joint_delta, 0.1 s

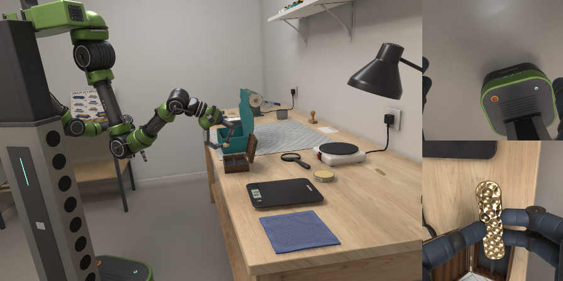R joints 96 5 122 27 -70 143, 81 -734 1004, 3 -42 -91, -51 78 -37, 13, tips 0 -14 129, 12 16 131, -12 16 130. L joints -15 22 65 40 -92 81, 553 23 759, 2 -1 -100, -39 -92 0, 126, tips 0 75 145, 12 -74 147, -12 -74 147. Torso joints 629. Base. Camera -884 -1083 1323, 89 37 -28, 36 -93 -10

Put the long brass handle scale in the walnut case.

R497498505496499503487t500510494i500491495m500492495 L502503493501501497500 B521505492
